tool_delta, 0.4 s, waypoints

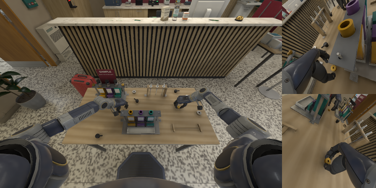R 324 709 410, 0 100 0, -96 0 26, 16, tips 15 29 124, 24 59 125, 6 61 126, -10 40 59, -21 40 54. L -148 683 373, 0 100 0, -71 0 -71, 44, tips 15 -17 124, 24 -76 125, 6 -76 125, -10 -40 66, -21 -39 59. Base. Head 0 52. Camera 725, 0 79 61, 100 0 0

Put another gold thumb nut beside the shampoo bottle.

R501500493500500500486t501519494i498491497m499489495r500501497l500501498 L500500499500500500501t500500500i500500500m500500500r500500499l501500499 B500500500
